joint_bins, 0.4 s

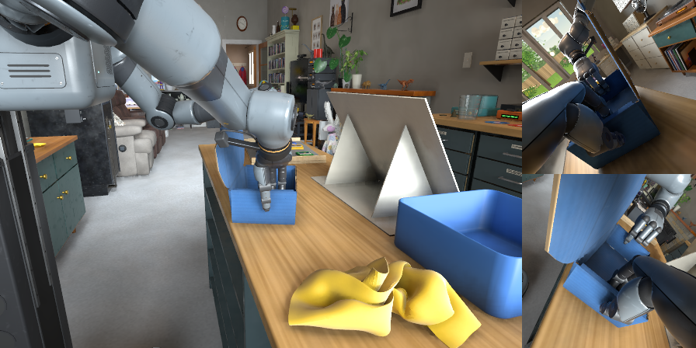R joints 41 77 -70 130 71 -33 -11, 431 -130 850, 1 0 -100, 31 95 1, 5, tips 16 37 124, 25 59 124, 6 59 124, -14 58 121. L joints 26 30 -24 91 95 -87 -74, 491 66 857, -11 -34 -93, 29 89 -36, 6, tips 22 -25 125, 24 -49 120, 6 -45 74, -13 -40 67. Torso joints 676. Base. Camera 250 -754 1096, 25 93 -27, 96 -27 -1

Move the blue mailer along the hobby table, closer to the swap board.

130 128 124 130 122 130 137 0 129 137 124 128 124 126 128 126 128 128 127 128 128 128 128 128 128 128 128 1 128 128 128 128 128 128 128 128 128 128 128 128 128 128 128 128
